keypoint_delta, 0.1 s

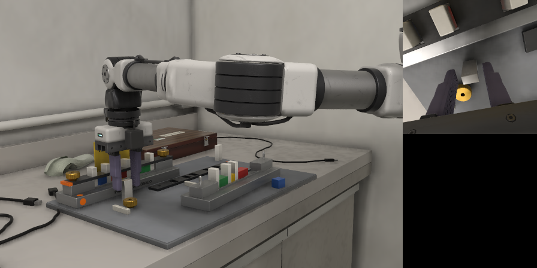R -160 265 939, -1 100 1, 73 0 69, 34. Camera 317, 0 18 98, 100 2 0

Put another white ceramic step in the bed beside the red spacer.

R500501500518500516483500483
